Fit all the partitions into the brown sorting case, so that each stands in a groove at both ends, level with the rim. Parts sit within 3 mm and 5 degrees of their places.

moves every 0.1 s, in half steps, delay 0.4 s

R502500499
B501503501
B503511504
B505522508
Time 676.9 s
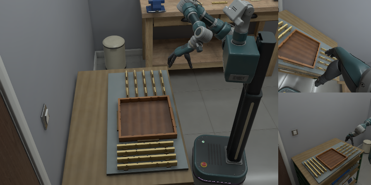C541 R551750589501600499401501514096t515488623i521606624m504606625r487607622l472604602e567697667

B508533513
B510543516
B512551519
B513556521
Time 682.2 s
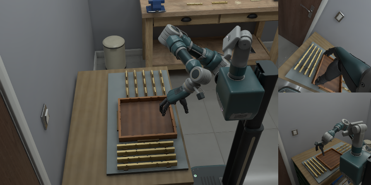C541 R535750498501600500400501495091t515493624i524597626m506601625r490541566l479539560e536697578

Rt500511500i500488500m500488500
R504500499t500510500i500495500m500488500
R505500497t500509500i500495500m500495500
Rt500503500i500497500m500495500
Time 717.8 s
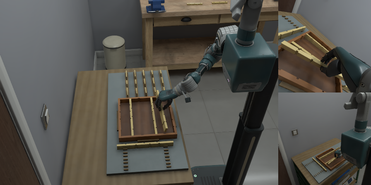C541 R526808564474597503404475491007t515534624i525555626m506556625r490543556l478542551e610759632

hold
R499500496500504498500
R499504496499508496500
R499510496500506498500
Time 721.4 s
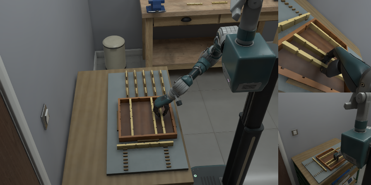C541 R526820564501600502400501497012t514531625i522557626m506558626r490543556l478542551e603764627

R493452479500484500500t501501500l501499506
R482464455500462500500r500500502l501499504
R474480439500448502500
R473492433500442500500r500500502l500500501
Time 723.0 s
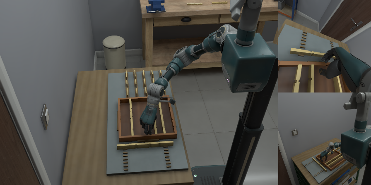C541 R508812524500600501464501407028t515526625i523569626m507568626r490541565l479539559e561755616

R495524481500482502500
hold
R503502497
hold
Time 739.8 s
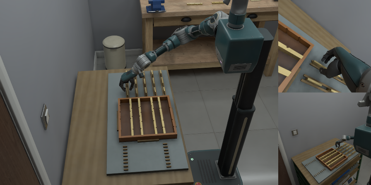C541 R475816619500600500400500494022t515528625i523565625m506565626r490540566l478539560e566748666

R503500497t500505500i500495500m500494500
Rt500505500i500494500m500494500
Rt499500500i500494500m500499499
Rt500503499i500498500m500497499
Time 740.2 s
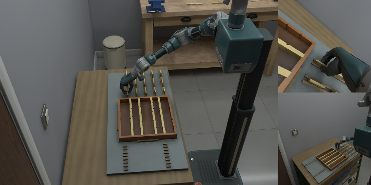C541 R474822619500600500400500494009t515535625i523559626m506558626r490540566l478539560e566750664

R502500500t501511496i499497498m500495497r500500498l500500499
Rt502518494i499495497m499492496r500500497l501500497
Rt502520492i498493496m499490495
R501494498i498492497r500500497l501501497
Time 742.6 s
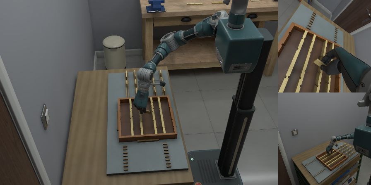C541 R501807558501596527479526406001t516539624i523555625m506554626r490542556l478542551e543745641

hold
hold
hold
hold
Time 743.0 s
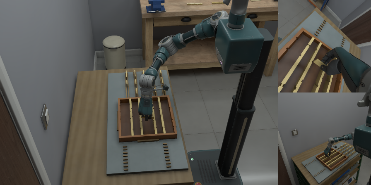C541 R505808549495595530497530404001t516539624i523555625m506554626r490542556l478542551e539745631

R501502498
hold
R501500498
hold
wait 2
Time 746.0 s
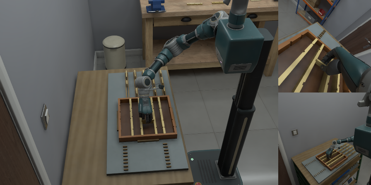C541 R506818550499600495512495401001t515538624i523555625m506554626r490542556l478542551e548753639

Rt500504499i500498499m500497499
Rt500499500i500501500m500501500
R502498500t500499500
Rt500498500i499501500m500502500
Rt500498499i500502499m500502499
Rt500494500i500505500m500507499r500499501l500499501
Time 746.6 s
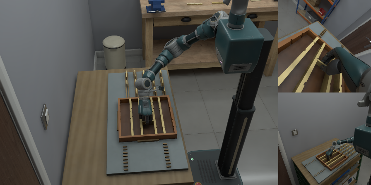C541 R506821550499600495512495401002t515538625i523556625m506555627r490542556l478542551e548753638

Rt500492500i500510500m500510499r501497503
R502484500500502500500i500507500m500507499r500498506l500498503
R500462502l501498506
R490454527500514500500i501500500r500500503
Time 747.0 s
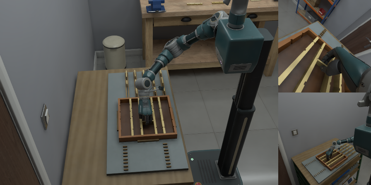C541 R506820550499600495512495401007t515536624i523558625m506557626r490542556l478542551e548753638

R476464570500536500500r500500502l500500503
R466478601500552498500r500500502l500500502
R462490613501558498500r500500502e538476579
R462498611501558498500r500500502l501500501
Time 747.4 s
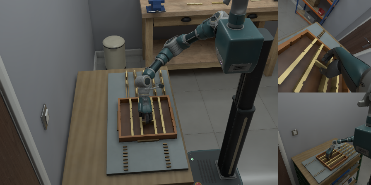C541 R505815551499600495510495401022t515529624i523566625m506565625r490540562l478540556e548752640

R459500609502558500500r500500502l501500501
R460502611502558500500
R460500613501558498500
R460500613501558498500
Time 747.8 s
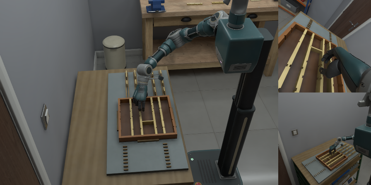C541 R497811574498600497471496404022t515528624i524565625m506565625r490540564l478539559e555748656

R458500614501560498500
R458500614501560498500
R458498614501558498500
R460500611500558498500
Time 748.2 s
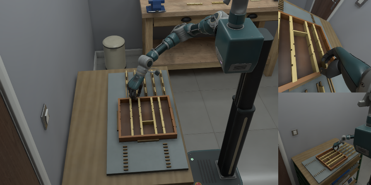C541 R488812598498600498433498425022t515528624i524565625m506565625r490540566l479539560e564744668

R462502611500558498500e508496508
R467510593502548500500
R477522564502534500500
R489524532500520500500
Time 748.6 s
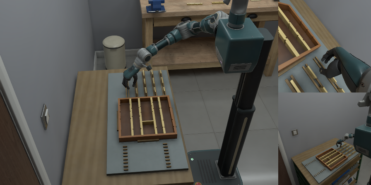C541 R479812624500600500408499461022t515528624i524565625m506565625r490540566l479539560e570742673

R498512509
R502502500
hold
hold
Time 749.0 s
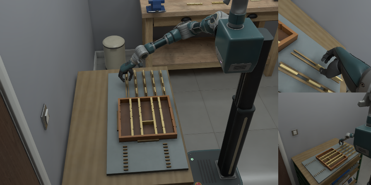C541 R472815642500600499400500492022t515528624i524565625m506565625r490540566l479539560e570743673

hold
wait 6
R503514497t500505500i500495500m500496500
R505530497502500500500
R505528497t500505500i500495500m500496500
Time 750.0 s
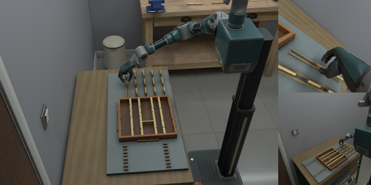C541 R472816642500600500400500494022t515528624i524565625m506565625r490540566l479539560e570744673

R503516497t500504500i500495500m500496500
Rt500504500i500495500m500496500
Rt500504500i500495500m500495500
R502498500t500504500i500495500m500495500
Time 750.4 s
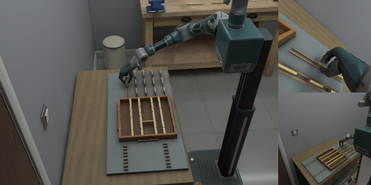C541 R472820642500600500400500494014t515532624i524561625m506562625r490540566l479539560e570745671

Rt500505500i500495500m500495500
Rt500501500i499499500m500499500
Rt500507497i499497498m500498498l500500499
Rt501514495i498494497m499495497r500500497l500500497
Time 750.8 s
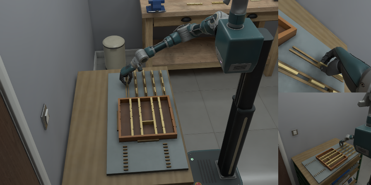C541 R473822642500600500400500494005t515537625i524556626m506557625r490540566l479539560e570746671

Rt502518493i498491496m499493496
R501494498r500500497
R501474498m500492497r500500497l501501498
R504450493500498500500l501501498
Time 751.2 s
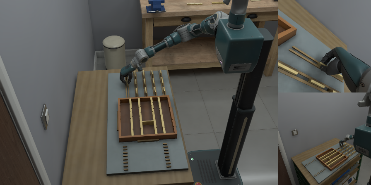C541 R472822642500600500400500494003t515537624i524554625m506556625r490540566l479540559e570746671

R516432471501490498500r500500497l501501498
R527428444501480498500r500501497l500500498
R539452416503468495500
R548484397506462492500m499493496r500501497l500500498
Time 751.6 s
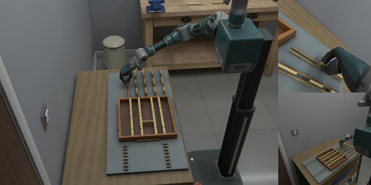C541 R472818642500600500400500494001t515539624i524554625m506555625r490540562l479540556e570745671

R552498388506458492500e480504486
R552498388506458492500
R552498388506458492500r500501499l500501498
R554500387507458494500
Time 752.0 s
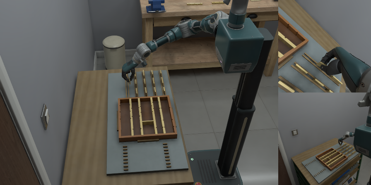C541 R479807629503600503403503476001t515539624i524554625m506555625r490541559l479540554e571741675

R554500387507458496500
R554498387507458496500r499502499
R552498388509458496500
R552500388509458496500
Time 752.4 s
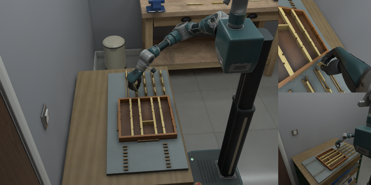C541 R490807605507599509416511447001t515539624i524554625m506555625r490541557l478541551e566743671

R554500387510458498500
R555498389508458498500e458512432
R555498389508460498500e459510426
R555500389508460500500e461512417
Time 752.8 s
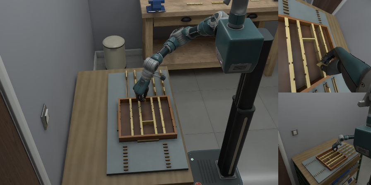C541 R501807581506598518437517424001t515539624i524554625m506555625r490543556l478542551e559748661

R555500389509458502500
R552502396509460502500
R542508419506470500500
R528516448504480501500
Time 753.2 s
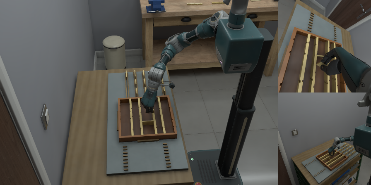C541 R512807558500597525463524410001t515539624i524554625m506555625r490543556l478542551e550751646

R514512474
R506504490500498500500
R502500500
hold
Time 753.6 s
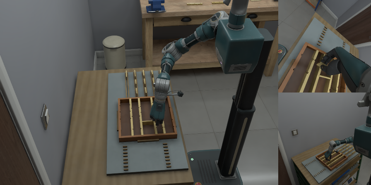C541 R521808538492595530487529405001t515539624i524554625m506555625r490543556l478542551e544753627

hold
hold
hold
R502502500
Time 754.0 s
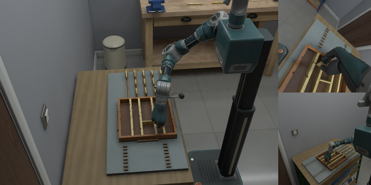C541 R522809536492595530490529405001t515539624i524554625m506555625r490543556l478542551e544754624

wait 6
R502510500496504501500
R504520499492506502500
R507518496494504501500
R508508490496502499500
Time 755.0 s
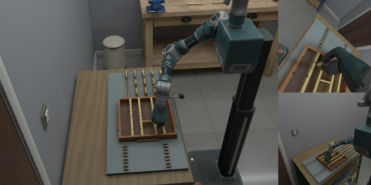C541 R522810537492595530490529405001t515539624i524554625m506555625r490543556l478542551e544754624

R502504491496500491500
R498502499492496484500
R499502502486484485500
R501502504479474489500
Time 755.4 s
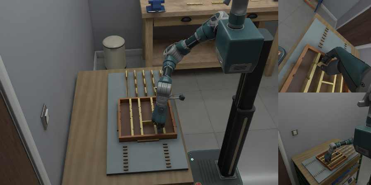C541 R523813536492596527487525404001t515539624i524554625m506555625r490543556l478542551e546756626

R500504510467480494500
R498506517460492498500
R500504515471500501500
hold
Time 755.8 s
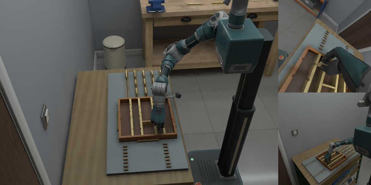C541 R523814536500598518497518402001t515539624i524554625m506555625r490543556l478542551e546756627

hold
Rt501515494
R501502498
R502514500
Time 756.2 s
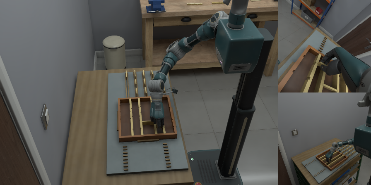C541 R522814538501600496503496400001t515539624i524554625m506555625r490543556l478542551e552757636

R502526500
R502530500
R502526500
R502516500
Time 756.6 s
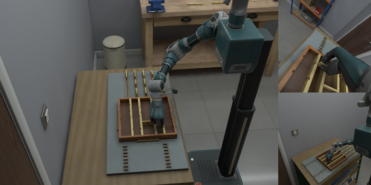C541 R522815537501600496502496400001t515539624i524554625m506555625r490543556l478542551e552758636

hold
hold
R502500500t501508497i499496498m500496498
Rt500499500i500499500m500499500
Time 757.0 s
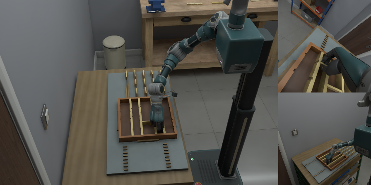C541 R522821538501600496503496400001t515539624i524554625m506555625r490543556l478542551e553759635

Ri500501500m500501500
Rt500499500i500502500m500502500
R502500500t500498500i500502500m500502500
Rt500497500i500503500m500503500
Rt500492500i500509500m500508500r500498504l500499503
Rm500507500r500499503
R501486498i500506500r500498507l501498506
R502462500r500500504l501499503
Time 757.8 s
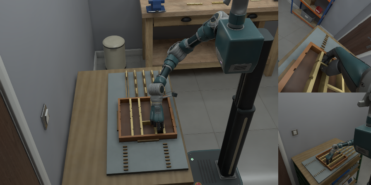C541 R522821538501600496502496400006t515537624i524557625m506558625r490543556l478542551e553759635

R493452522500512500500r500500504
R478460559502532500500r500500502l500500502
R468476586502546500500r500500502
R463488598500554500500r500500502
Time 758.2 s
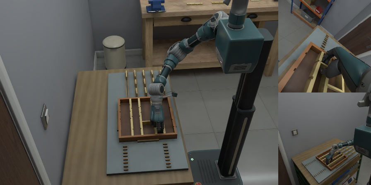C541 R522820538501600496502496400021t515529624i524565625m506565625r490542560l478540554e553759635

R459498601500556500500l501500502
R459500601502556500500r500499501
R459500601502556500500
R460500603502556500500r500499501
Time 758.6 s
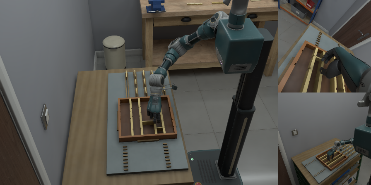C541 R517812549500600497482497402022t515529624i524565625m506565625r490541564l478539557e556756647

R460500603502556500500e539486542
R460500603501558498500
R458500603502558500500
R460500603502556500500
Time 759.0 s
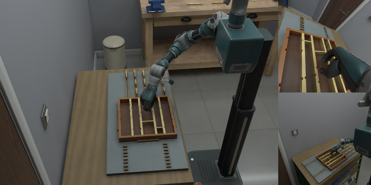C541 R508811572499600498443498418022t515529624i524565625m506565625r490541565l479539559e567755660

R459502601502556500500
R461502598501554498500
R467510582502546500500
R477524557502532500500
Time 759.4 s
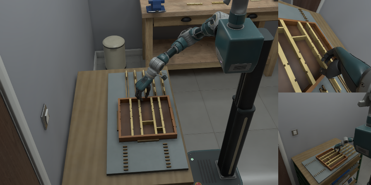C541 R499811595499600499414499449022t515529624i524565625m506565625r490540566l479539559e576753668

R491526529500518500500
hold
hold
hold
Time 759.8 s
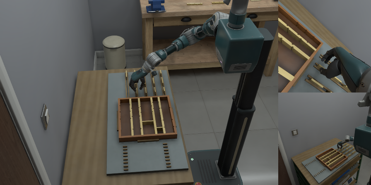C541 R490812616500600500401500486022t515529624i524565625m506565625r490540566l479539559e580753670

R501500498
hold
hold
hold
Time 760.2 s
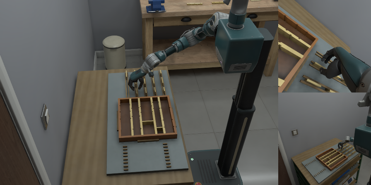C541 R489816620500600500400500494022t515529624i524565625m506565625r490540566l479539559e581754669

hold
R503518497t500504500i500495500m500495500
R503534495
R503532495i500495500m500495500
R501518498t500503500i500494500m500495500
Rt500503500i500495500m500495500
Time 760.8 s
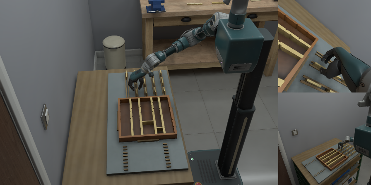C541 R489816620500600500400500494022t515529624i524565625m506565625r490540566l479539559e581754669

Rt500503500i500494500m500495500
Rt500503500i500494500m500495500
Rt500503500i500494500m500495500
Rt500501500i499498499m500499500
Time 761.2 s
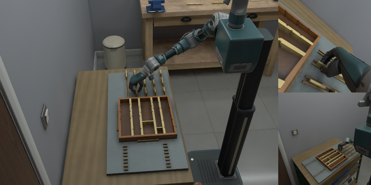C541 R489822619500600500400500494010t515533624i524558626m506558625r490540566l479539559e581756666

Rt501507498i498496498m500498498r500500499l500500499
Rt501514495i498494496m500495496r500500497l500500497
Rt502518493i498494496m500494496
R504496499r500500497
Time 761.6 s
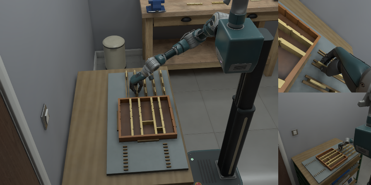C541 R489822619500600500400500494004t515535625i525553627m506553626r490540566l479539559e581756666

R504474499500498500500t502517494i498490496m499492497r500500497l501501498
R504448493502496500500t502515495l501501498e491476521
R517432469501484498500r500500497l501501498
R532432440503472495500t502516495r500501497l500500498
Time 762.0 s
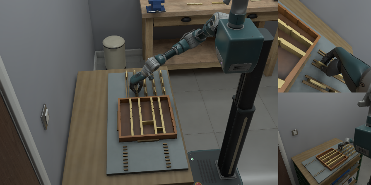C541 R489822620500600500400500494001t515537624i524553625m507553624r490540563l478539557e581756666

R548456412504458493500
R558484395506448492500t502517494i497492497r500501497l500500498
R563498387506446492500
R563500387508446492500
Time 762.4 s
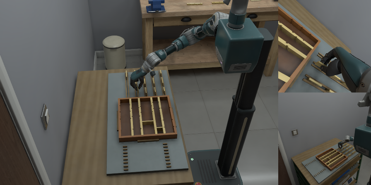C541 R491811616501600501401501486001t515537624i525552625m506553625r490540560l479541554e580752670

R563500387508444492500i497491496r500501499l500501499
R563500389509444494500
R563500389509446494500
R565498389509446496500r499501499
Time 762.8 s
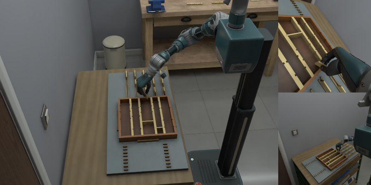C541 R504807594506600507413508451001t515537624i524553626m506553625r490541557l478541552e575753667

R565498389510446498500
R565500389510446498500
R563500389510446500500
R561502396510448500500
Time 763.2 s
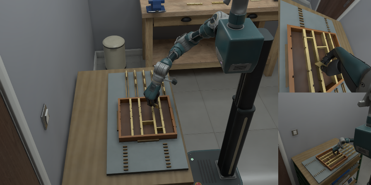C541 R517808570506598516441517421001t515537624i523553626m506553625r490542556l478541551e566757656

R550510419508460500500
R534516446504474501500
R518512473502488501500
R506504492500496500500
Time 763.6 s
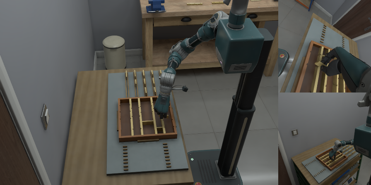C541 R530808547498597525478524405001t515537624i523553626m506553625r489543556l478542551e556761638

hold
hold
hold
hold
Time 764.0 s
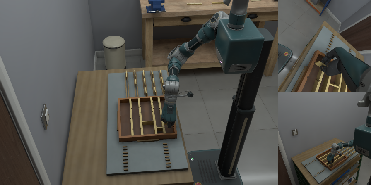C541 R536810537493596528494528404001t515537624i523553626m506553625r489543556l478542551e553762626

hold
R505510497500498508500
R507518496497496513500
R509514494498498509500
R508506492
R504504493497500495500
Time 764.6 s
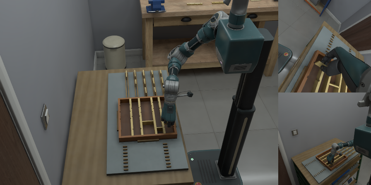C541 R536810537494596527494527404001t515537624i523553626m506553625r489543556l478542551e553762627

R501504498493496487500
R500502502486488487500i499492497m499491495
R501502506477482491500
R501504512466486496500
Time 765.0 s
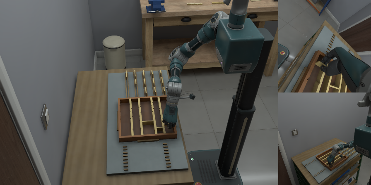C541 R536813536487596526494526404001t515537624i523553626m506553625r489543556l478542551e555763627

R500504516460494498500
R499504513473500500500
R499502504490502500500
hold
